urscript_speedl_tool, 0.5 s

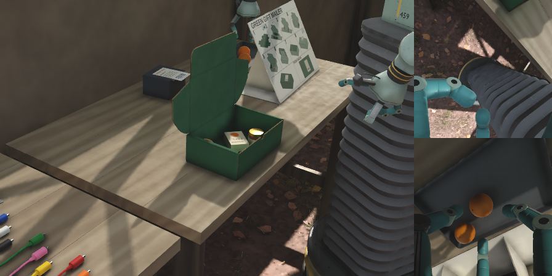R 194 658 2125, 0 100 0, 100 0 -6, 65, tips 0 -41 146, 35 20 147, -35 20 146. L 446 587 1234, -24 91 33, -54 -41 73, 84, tips 0 112 126, 16 -9 108, -16 -10 108. Base. Camera 1539, 2 48 88, 100 -5 0

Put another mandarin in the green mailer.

speedl(in_tool([-0.005, -0.001, 0.112, 0.00, 0.00, 0.00]), a=5) # right
rq_move(137) # right
set_thumb([0.000, 0.000, 0.000]) # right
set_index([0.000, 0.000, 0.000]) # right
set_middle([0.000, 0.000, 0.000]) # right
speedl(in_tool([0.001, 0.000, 0.000, 0.00, 0.00, 0.00]), a=5) # left
rq_move(104) # left
set_thumb([0.000, 0.000, 0.000]) # left
set_index([0.000, 0.000, 0.000]) # left
set_middle([0.000, 0.000, 0.000]) # left
set_base([0.000, 0.000, 0.000])
